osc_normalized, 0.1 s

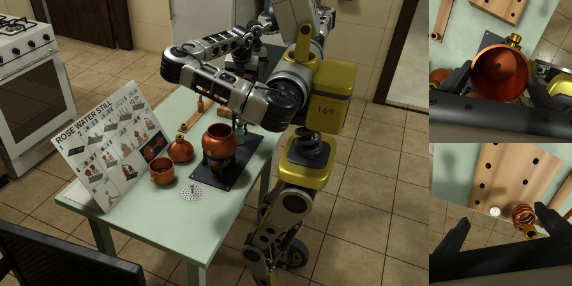R 300 -380 173, 0 0 -100, 85 52 0, 108. L 254 -107 277, 4 -26 -97, -99 -14 0, 88. Base. Camera -114 1033 945, 30 -72 -62, -92 -39 0

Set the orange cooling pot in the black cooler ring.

[0.000, 0.000, 0.000, 0.000, 0.000, 0.000, -0.97, 0.000, 0.000, -0.014, 0.000, 0.000, 0.000, -0.42, 0.000, 0.000, 0.000]
